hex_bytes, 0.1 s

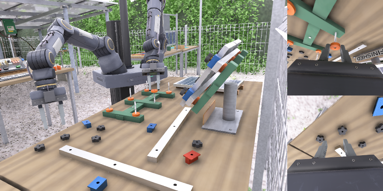R -327 290 684, 13 97 -22, 87 0 50, 46. L 37 264 1002, 0 87 -50, 100 0 1, 30. Base. Camera 362, -2 29 96, 100 5 0

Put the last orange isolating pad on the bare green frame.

80080080080080080094483B7FC861800800800FE0800800800
